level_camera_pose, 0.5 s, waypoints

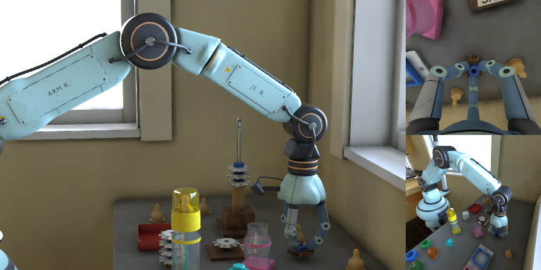R 198 445 1232, -1 100 1, 54 0 84, 23, tips 0 -18 147, 17 10 147, -19 11 147. Camera 1261, 0 18 98, 100 0 0
R550611558499600501554500584023t500500500i500500500m500500500

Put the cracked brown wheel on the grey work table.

R550615558500600501554499584008t500508497i490494495m511494495
